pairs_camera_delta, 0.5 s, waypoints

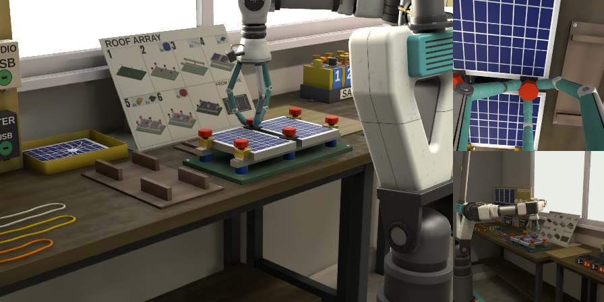R 64 -73 1832, 0 96 29, -31 -27 91, 23, tips 0 -18 198, 15 10 199, -16 8 199. Base. Camera 525, 0 -96 -29

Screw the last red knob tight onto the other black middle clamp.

position x=-1 y=-1 z=-1 rotation rx=+0.2 ry=+70.2 rz=+20.9 grip=+26 thumb thumb_x=+0 thumb_y=+39 thumb_z=-17 index index_x=-48 index_y=-29 index_z=-30 middle middle_x=+48 middle_y=-24 middle_z=-27 | base forward=+0 left=+1 turn_left=+0.0
